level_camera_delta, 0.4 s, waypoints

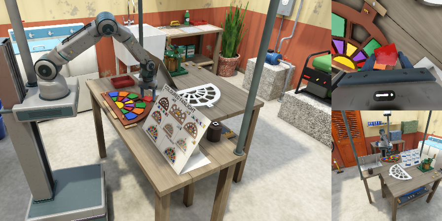R -93 776 1400, 1 100 0, 94 -1 -33, 66. Base. Camera 870, 1 53 85, 100 -3 0

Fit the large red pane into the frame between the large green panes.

R461506547499442500489 B500500500
